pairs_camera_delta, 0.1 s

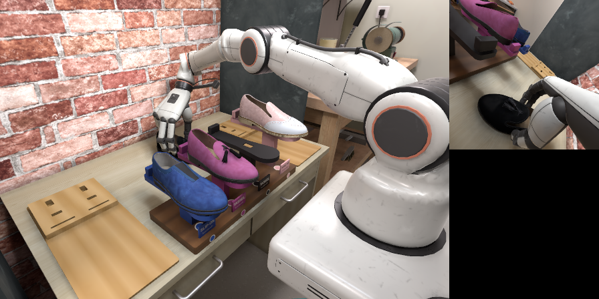R -167 -21 975, 1 87 49, -50 43 -76, 67, tips 21 21 176, 34 110 178, 9 108 178, -14 57 89, -30 57 80. Base. Camera 495, 0 -88 -48

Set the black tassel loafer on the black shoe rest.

position x=+0 y=+0 z=+0 grip=-15 thumb thumb_x=+2 thumb_y=+27 thumb_z=-4 index index_x=-1 index_y=-15 index_z=-2 middle middle_x=-1 middle_y=-14 middle_z=-4 ring ring_x=+0 ring_y=+0 ring_z=-4 little little_x=+1 little_y=+0 little_z=-3 | base forward=+0 left=+0 turn_left=+0.0
